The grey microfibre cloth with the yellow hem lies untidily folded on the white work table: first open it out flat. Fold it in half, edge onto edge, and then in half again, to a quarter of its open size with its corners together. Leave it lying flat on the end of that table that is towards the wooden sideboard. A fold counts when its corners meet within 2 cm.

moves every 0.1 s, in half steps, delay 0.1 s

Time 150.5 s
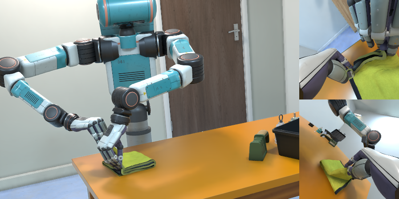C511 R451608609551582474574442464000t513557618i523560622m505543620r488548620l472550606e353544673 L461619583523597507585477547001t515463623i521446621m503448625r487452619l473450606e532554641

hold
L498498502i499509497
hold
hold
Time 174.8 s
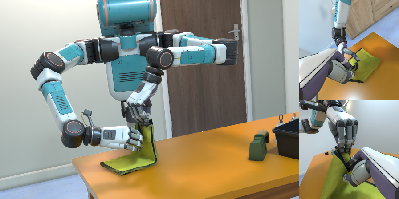C511 R478604600558551563581474447018t515530622i521565623m504561623r487562620l472565608e402541639 L485588600513598513590483540000t516462623i522447621m505448625r487452619l473450606e566543651

R498498502t500505500i500496500m500494500r500494500l500496500
Rt500505500i500496500m500494500r500494500l500496500
R499498504t500505500i500496499m500494500r500494500l500496500
Rt500505500i500495499m500494500r500494500l500496500
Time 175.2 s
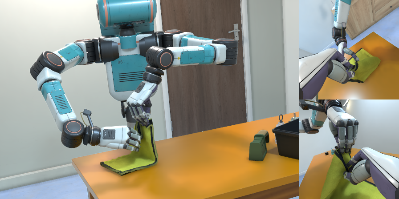C511 R478604600558552563581474447006t515536622i521561622m504554623r487555620l472560608e402540639 L485588600513598513590483540000t516462623i522447621m505448625r487452619l473450606e566543651

Rt500505499m500494499r500494500l500495499
Rt500506499i501500500l500495499
Rt500507499i500499500
Ri500496499l500499500
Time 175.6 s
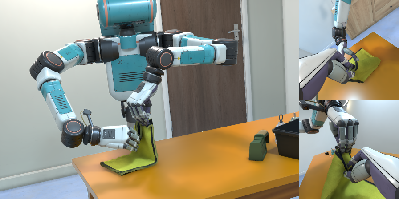C511 R478604600558552563581474447000t516539623i521558622m504551624r487548620l472554607e401540639 L485588600513598513590483540000t516462623i522447621m505448625r487452619l473450606e566543651

Rt499507499l500501500
Rt499504499i500495499l501500500
Rt499503499l500496499
Ri500495499l500501500
Rl500500501
Ri500495499l500498500
R500498502m500497499l500501500
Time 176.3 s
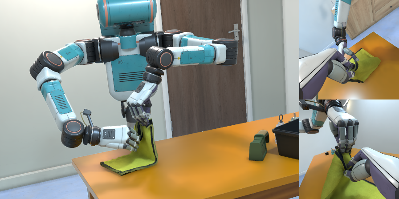C511 R478604600558552563581474447000t516539623i522554621m504550624r487548620l472553607e401540639 L485588600513598513590483540000t516462623i522447621m505448625r487452619l473450606e566543651

R497498503500504500500i500495498l500498500 L500498500500502500500
R493496505500510502500t500509496i499496499m500496498l500498500
R489494506501518506500t500516493i499493497m501494497 L500498502500504500500
R487492512502526509500t501523490i498490496m501493496 L500498502500506500500
